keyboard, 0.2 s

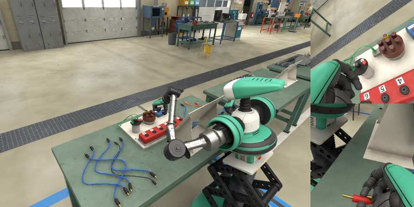R 676 842 1371, 32 86 -40, -78 0 -62, 1, tips 17 34 106, 19 56 108, 7 44 66, -10 42 59, -22 41 53. L 59 674 1091, 1 100 0, 74 -1 -67, 10, tips 18 -29 106, 17 -65 108, 6 -44 74, -10 -40 66, -21 -39 60. Base. Camera 917, 2 48 88, 100 -4 0

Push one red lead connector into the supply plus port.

R> x1
